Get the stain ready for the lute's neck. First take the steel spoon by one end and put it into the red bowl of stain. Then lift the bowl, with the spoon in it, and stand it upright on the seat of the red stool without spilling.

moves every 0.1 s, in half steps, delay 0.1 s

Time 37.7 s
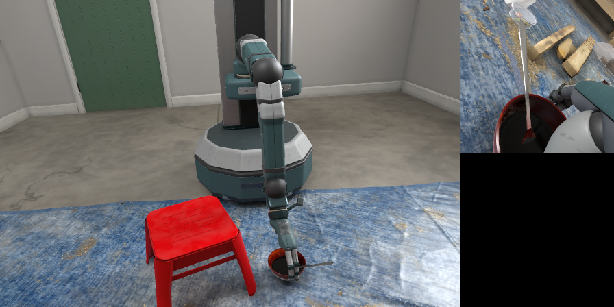C526 R538682422500600500510500400096t514491624i521621614m504621615e529545476

R500486500
R500476497
R500468497
R500470500
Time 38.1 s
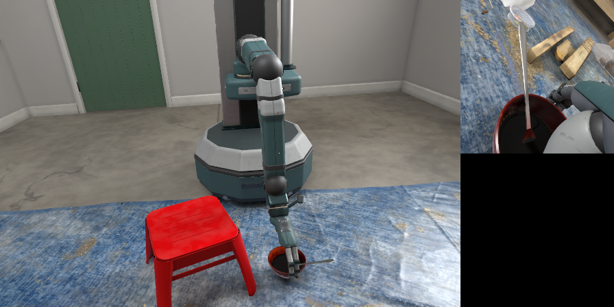C526 R538678422500600500510500400096t515491624i521621614m504621615e529541476

R500476500
R499486498
hold
hold
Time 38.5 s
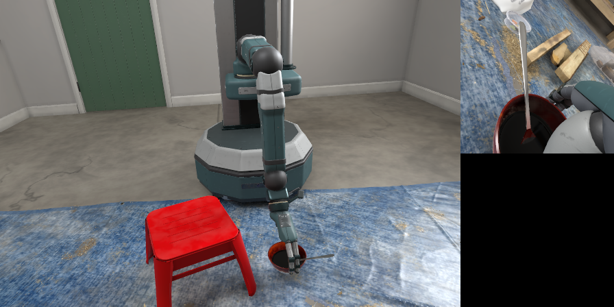C526 R538675421500600500510500400096t515491624i521621614m504621615e529538475

R500498500
hold
R500490500
R500478503
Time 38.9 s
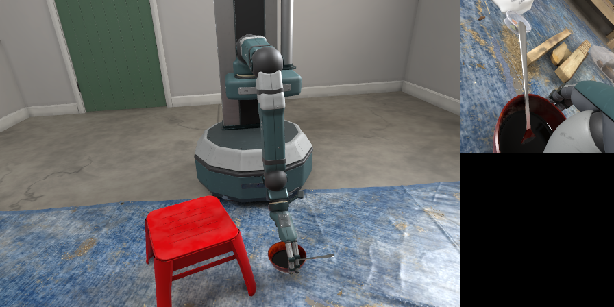C526 R538674422500600500510500400096t515491624i521621614m504621615e529537475

R500464503
R499452506
R498438507
R492426509500502500500
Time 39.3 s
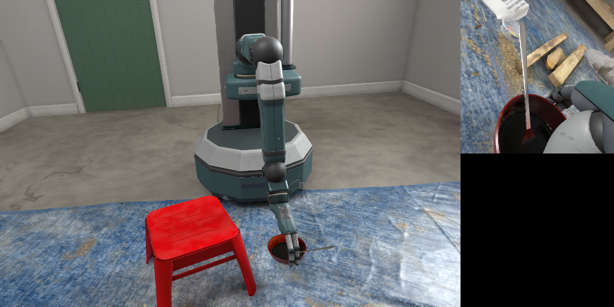C526 R538664423500600500510500400096t515491624i521621614m504621615e529527476

R485418507t501519504i499487506m500497501
R479416509500504500500
R472416509500506500500
R465418507503508500500
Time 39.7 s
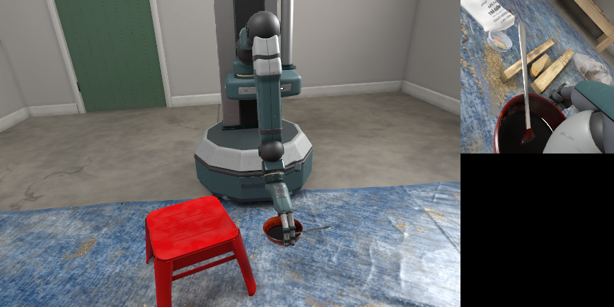C526 R533646425500600499506499400096t515491624i521622614m504622615e526509479

R456420506503508500500
R452424507500510500500
R444430506500512500500
R438436505500512500500
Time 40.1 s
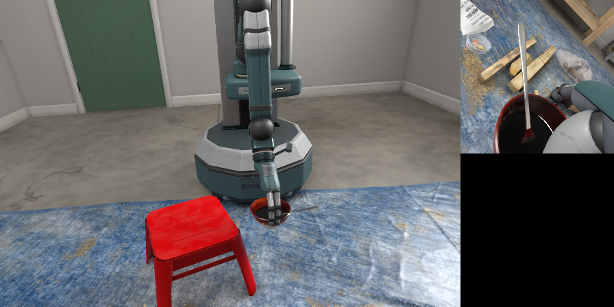C526 R523630426500600500499500400096t515492624i521622614m504622615e520495485

R432440504500514500500
R427446503500516500500
R422454500500516500500
R417462501501516502500t499519503i500486506m501497500
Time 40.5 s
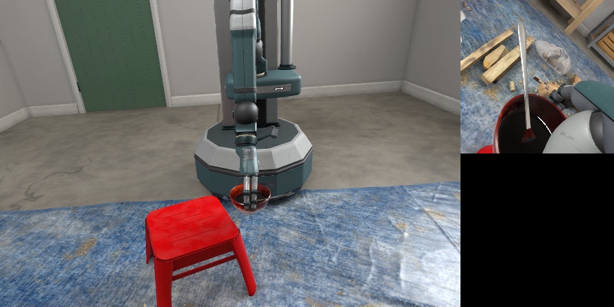C526 R508618427500600500487500401096t515492624i521622614m504622615e512485492

R413470499501516502500
R410478499500518500500
R412490497500518500500
R416500496498516501500
